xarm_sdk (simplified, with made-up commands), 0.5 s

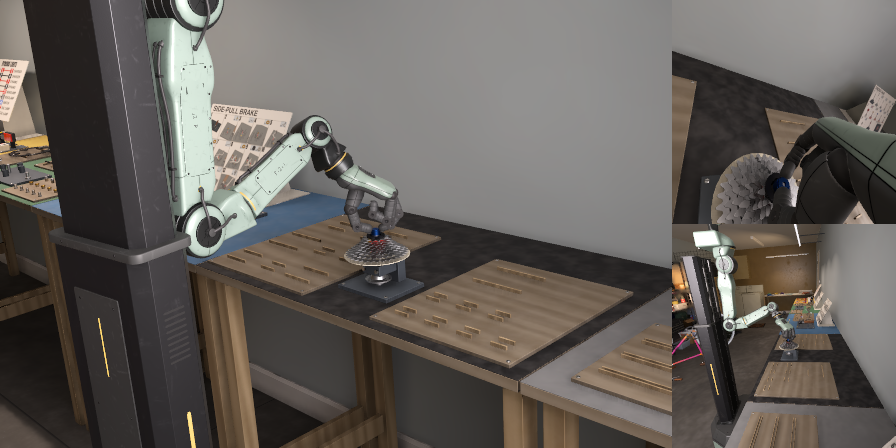R 462 -82 120, 0 0 -100, 69 -72 0, 4, tips 22 38 129, 26 69 131, 8 54 76, -13 52 67. Base. Camera -893 -1220 691, 70 65 -29, 66 -75 -8
arm.set_servo_cartesian([462.2, -82.3, 120.3, 180.0, -0.2, 43.8])
arm.set_gripper_position(31)
arm.move_thumb(21.8, 38.1, 129.3)
arm.move_index(25.6, 69.2, 131.4)
arm.move_middle(8.2, 53.8, 75.8)
arm.move_ring(-13.3, 51.8, 67.0)
base.move(0.0, 0.0, 0.0)

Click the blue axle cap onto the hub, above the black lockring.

arm.set_servo_cartesian([459.7, -81.3, 136.4, 180.0, -0.1, 43.8])
arm.set_gripper_position(138)
arm.move_thumb(22.3, 27.3, 128.4)
arm.move_index(24.6, 80.9, 130.5)
arm.move_middle(8.2, 52.8, 82.8)
arm.move_ring(-13.3, 49.8, 73.0)
